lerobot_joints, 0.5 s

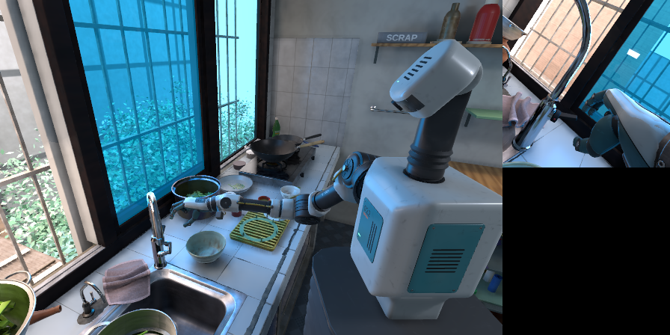R joints 13 38 79 64 -18 -24, 599 -481 166, 65 5 -76, 76 -3 65, 49, tips 15 15 124, 23 79 125, 6 79 125, -10 40 66, -22 39 60. Torso joints 432. Base. Camera 327 447 819, -2 -91 -41, -100 1 2
{"j1.pos": 13.1, "j2.pos": 38.5, "j3.pos": 78.5, "j4.pos": 64.2, "j5.pos": -18.2, "j6.pos": -24.4, "grip.pos": 51, "thumb_x.pos": 15.1, "thumb_y.pos": 14.8, "thumb_z.pos": 124.3, "index_x.pos": 23.3, "index_y.pos": 79.1, "index_z.pos": 125.4, "middle_x.pos": 5.8, "middle_y.pos": 79.3, "middle_z.pos": 125.2, "ring_x.pos": -9.7, "ring_y.pos": 40.5, "ring_z.pos": 66.2, "little_x.pos": -21.5, "little_y.pos": 39.3, "little_z.pos": 59.7, "t1.pos": 432.4, "forward.pos": 0.0, "left.pos": 0.0, "turn_left.pos": 0.0}

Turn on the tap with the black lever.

{"j1.pos": 12.8, "j2.pos": 35.0, "j3.pos": 75.7, "j4.pos": 63.5, "j5.pos": -11.4, "j6.pos": -30.0, "grip.pos": 52, "thumb_x.pos": 15.2, "thumb_y.pos": 14.7, "thumb_z.pos": 124.0, "index_x.pos": 23.3, "index_y.pos": 79.6, "index_z.pos": 125.1, "middle_x.pos": 5.8, "middle_y.pos": 79.5, "middle_z.pos": 125.2, "ring_x.pos": -9.7, "ring_y.pos": 40.1, "ring_z.pos": 66.0, "little_x.pos": -21.1, "little_y.pos": 39.2, "little_z.pos": 59.6, "t1.pos": 432.5, "forward.pos": 0.1, "left.pos": 0.0, "turn_left.pos": 0.0}
